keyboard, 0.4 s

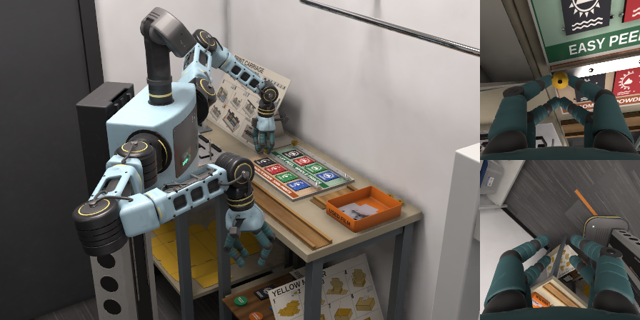R 15 827 1190, 17 98 -4, -96 17 23, 30, tips 19 -23 131, 19 23 131, -19 23 131, -19 -23 131. L 67 988 2110, -8 100 -2, 31 0 -95, 17, tips 18 17 131, 19 -17 131, -19 -6 127, -19 6 127. Base. Camera 1018, -1 44 90, 100 2 0

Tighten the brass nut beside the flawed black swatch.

L> f1 w9 e25 l1 x15
